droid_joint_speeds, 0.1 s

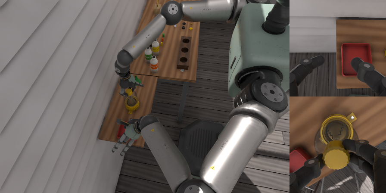R joints 96 -11 -126 53 -62 27 -81, 614 46 162, -1 0 -100, -50 -87 0, 29, tips 0 -25 145, 23 16 146, 0 21 146, -23 87 141. L joints 102 69 -123 125 -40 -38 -140, 552 312 209, 62 -1 -79, -2 -100 0, 40, tips 0 30 145, 23 -103 129, 0 -28 147, -23 -103 129. Torso joints 838. Base. Camera 301 589 1044, 20 -50 -84, -96 -26 -8

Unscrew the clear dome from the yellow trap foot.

[0.05, 0.04, -0.07, 0.08, 0.11, 0.06, -1.95, 0.89, 0.000, 0.000, 0.000, 0.000, 0.000, 0.000, 0.000, 0.000, 0.000, 0.000, 0.000, 0.000, 0.00, 0.00, 0.00, 0.00, 0.00, 0.00, 0.00, 0.68, 0.000, 0.000, 0.000, 0.000, 0.000, 0.000, 0.000, 0.000, 0.000, 0.000, 0.000, 0.000, -0.001, 0.000, 0.000, 0.00]
